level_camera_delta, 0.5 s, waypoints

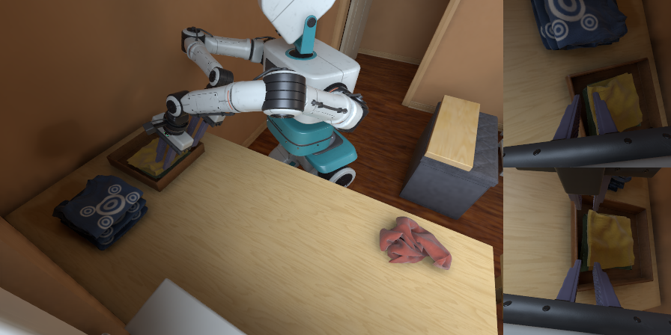R -221 598 736, -49 86 -10, -71 -33 62, 25. L -297 600 622, -42 90 7, -73 -39 56, 25. Base. Camera 690, 0 71 70, 100 0 0

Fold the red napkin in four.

R521462493495496492504 L522461493493498489504 B500500500
